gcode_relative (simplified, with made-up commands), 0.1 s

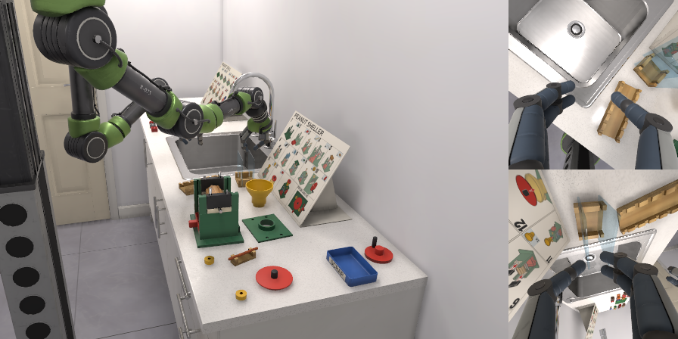R 630 258 149, -12 42 -90, -99 6 16, 20, tips 0 -20 146, 12 18 146, -12 18 147. L 434 379 150, 38 17 -91, 55 -83 7, 52, tips 0 35 145, 12 -34 147, -12 -34 147. Base. Camera 124 -1182 709, 31 86 -39, 94 -33 3

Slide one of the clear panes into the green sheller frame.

T1 G91 G1 X0.7 Y-0.4 Z-7.6 A0.0 B0.0 C0.0 S13.4
T1 M100 (thumb) 0.0 5.0 -2.0
T1 M100 (index) 0.0 -4.1 -0.9
T1 M100 (middle) 0.0 -4.9 -1.9
T2 G91 G1 X0.0 Y0.0 Z0.0 A0.0 B0.0 C0.0 S51.6
